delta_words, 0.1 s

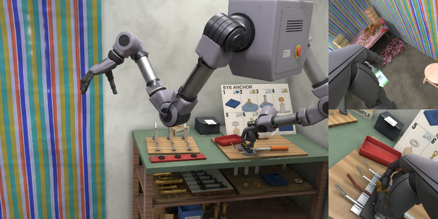R 437 664 1666, -8 100 -3, -25 1 97, 2, tips 17 33 108, 22 58 109, 5 43 69, -11 40 61, -27 37 55. L -243 322 1351, -4 100 3, 100 3 7, 96, tips 15 12 123, 26 -105 124, 5 -106 125, -16 -106 122, -40 -102 103. Base. Camera 704, 1 28 96, 100 -3 0

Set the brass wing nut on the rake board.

R down 4 ccw 24 close 2t501518491i499483490m500500498r500500498l500500499 L left 1 up 1 near 1 tipaway 0 B500500500
